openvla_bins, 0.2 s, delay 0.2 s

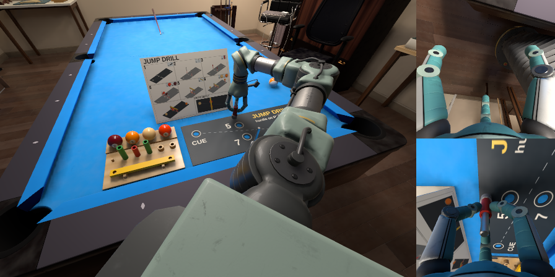R 136 -150 809, 1 65 76, -20 75 -63, 16, tips 0 -16 146, 15 8 146, -14 7 146. L -443 299 171, 0 68 73, 50 -63 59, 142, tips 0 82 147, 71 -41 147, -71 -41 147. Base. Head -60 47. Camera 555, 0 -68 -73

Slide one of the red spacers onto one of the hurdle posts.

128 128 128 128 128 128 44 128 125 128 130 129 128 126 129 128 128 128 128 128 128 128 255 128 128 128 128 128 128 128 128 128 128 128 128 128 128
